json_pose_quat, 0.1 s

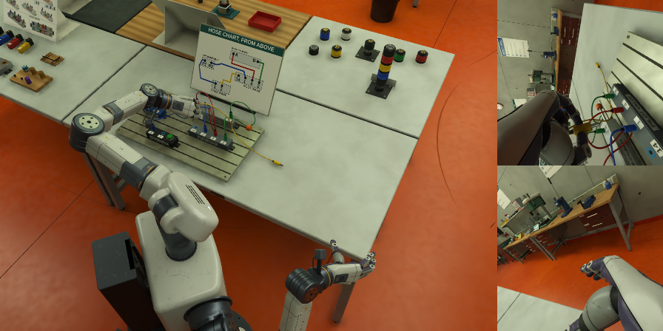R 519 -82 235, 58 72 -38, 76 -65 -6, 96, tips 15 -12 123, 21 106 124, 4 106 125, -13 107 122, -28 104 102. L 242 691 185, 55 41 -72, -66 75 -7, 2, tips 19 -34 106, 20 -57 109, 7 -45 63, -10 -43 56, -22 -42 51. Base. Camera 77 -557 1400, 18 60 -78, 94 -33 -4
{"right": {"position": [0.519, -0.082, 0.235], "rotation": [0.253, -0.761, -0.334, -0.495], "gripper": 0.096, "thumb": [0.015, -0.012, 0.123], "index": [0.021, 0.106, 0.124], "middle": [0.004, 0.106, 0.125], "ring": [-0.013, 0.107, 0.122], "little": [-0.028, 0.104, 0.102]}, "left": {"position": [0.242, 0.691, 0.185], "rotation": [0.359, -0.338, 0.865, 0.099], "gripper": 0.002, "thumb": [0.019, -0.034, 0.106], "index": [0.020, -0.057, 0.109], "middle": [0.007, -0.045, 0.063], "ring": [-0.010, -0.043, 0.056], "little": [-0.022, -0.042, 0.051]}, "base": [0.000, 0.000, 0.000]}

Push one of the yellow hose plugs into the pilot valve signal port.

{"right": {"position": [0.520, -0.082, 0.235], "rotation": [0.253, -0.762, -0.334, -0.495]}, "left": {"position": [0.243, 0.723, 0.173], "rotation": [0.408, -0.309, 0.850, 0.124], "gripper": 0.000, "thumb": [0.020, -0.043, 0.103], "index": [0.021, -0.047, 0.103], "middle": [0.007, -0.045, 0.062]}}
